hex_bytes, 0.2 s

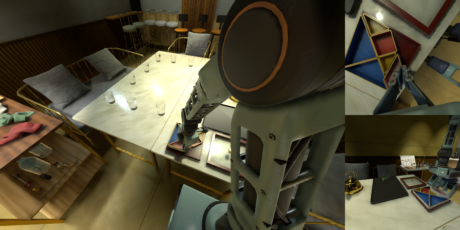R 73 613 296, 0 100 1, 42 1 -91, 3. Base. Camera 677, 0 74 67, 100 0 0

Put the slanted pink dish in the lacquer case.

8047F786D800800800FFF800800800
